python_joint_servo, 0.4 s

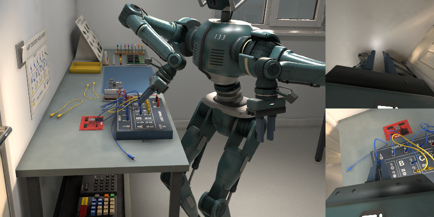R joints 111 7 -116 117 -105 92 -36, 411 -64 157, 53 -37 -76, -57 -82 1, 10. L joints 124 95 -117 120 -99 100 -81, 329 463 180, 4 17 -99, 97 -26 0, 26. Torso joints 381. Base. Camera 1180 989 628, -60 -72 -36, -78 63 4
right.servo_j([1.942, 0.117, -2.022, 2.045, -1.838, 1.614, -0.629])
right.gripper.move(0.010)
left.servo_j([2.172, 1.665, -2.038, 2.100, -1.722, 1.747, -1.408])
left.gripper.move(0.026)
torso.move(0.381)
base.move(0.000, 0.000, 0.000)

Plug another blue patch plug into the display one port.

right.servo_j([1.832, 0.080, -2.214, 1.980, -2.063, 1.544, -0.576])
right.gripper.move(0.000)
left.servo_j([2.172, 1.666, -2.038, 2.100, -1.722, 1.747, -1.410])
